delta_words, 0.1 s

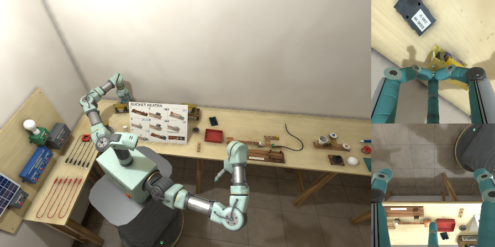R 215 1044 504, 0 100 0, -79 0 61, 142, tips 0 -82 147, 71 41 147, -71 41 147. L -513 1192 1223, 0 100 0, -39 0 -92, 4, tips 0 11 132, 9 -5 133, -8 -5 133. Base. Camera 1300, -2 77 64, 100 2 0

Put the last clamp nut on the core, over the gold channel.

R right 0 L down 12 away 1 tipaway 1 close 4t500497498i495502497m505502497 B500500500
